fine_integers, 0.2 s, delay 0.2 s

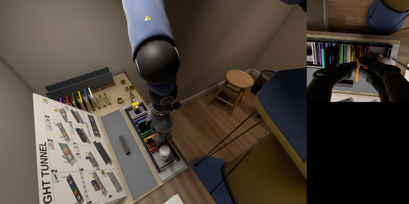R 497 -166 127, 3 -4 -100, -38 92 -4, 0, tips 0 -12 176, 15 11 178, -15 11 178. Base. Camera 549 94 663, -9 -62 -78, -99 13 1
49655,-16566,12729,-6055,30595,-639,23,0,-1212,17555,1517,1065,17772,-1517,1057,17753,0,0,0

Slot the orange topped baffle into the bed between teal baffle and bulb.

49654,-16572,12739,-6053,30597,-633,525,0,-1416,17591,1517,1278,17785,-1517,1253,17794,6,2,2
